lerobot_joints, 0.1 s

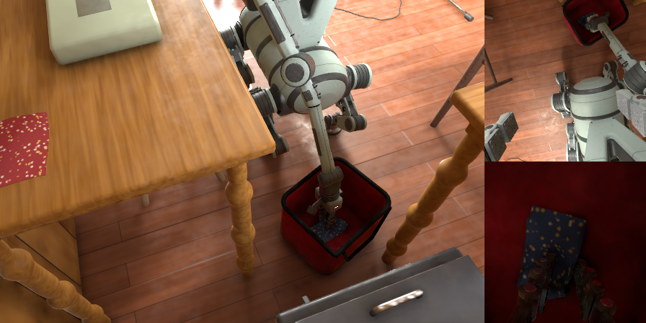R joints 48 -17 128 18 51 30 85, 571 -86 32, 13 2 -99, -98 -16 -14, 26. L joints 128 38 -86 107 -53 106 -105, 403 108 807, 0 0 -100, 0 -100 0, 116. Torso joints 12. Camera 1061 -516 1276, -55 16 -82, 33 94 -4
{"right_j1.pos": 48.4, "right_j2.pos": -17.5, "right_j3.pos": 127.9, "right_j4.pos": 18.1, "right_j5.pos": 51.4, "right_j6.pos": 29.8, "right_j7.pos": 84.7, "right_grip.pos": 22, "left_j1.pos": 127.6, "left_j2.pos": 38.3, "left_j3.pos": -86.0, "left_j4.pos": 106.9, "left_j5.pos": -52.6, "left_j6.pos": 105.9, "left_j7.pos": -104.9, "left_grip.pos": 100, "t1.pos": 11.9}

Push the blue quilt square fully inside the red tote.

{"right_j1.pos": 48.1, "right_j2.pos": -17.4, "right_j3.pos": 127.7, "right_j4.pos": 17.9, "right_j5.pos": 51.4, "right_j6.pos": 29.1, "right_j7.pos": 85.0, "right_grip.pos": 18, "left_j1.pos": 127.6, "left_j2.pos": 38.2, "left_j3.pos": -86.0, "left_j4.pos": 106.8, "left_j5.pos": -52.6, "left_j6.pos": 106.0, "left_j7.pos": -104.9, "left_grip.pos": 100, "t1.pos": 11.6}
